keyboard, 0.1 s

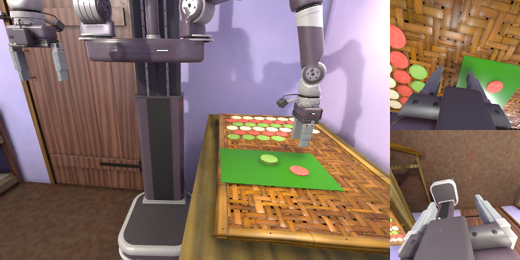R -412 75 584, 0 100 0, -100 0 2, 94. L 367 292 663, 1 100 1, -9 1 -100, 59. Base. Camera 377, 0 37 93, 100 -1 0

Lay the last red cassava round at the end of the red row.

L> a9 s23
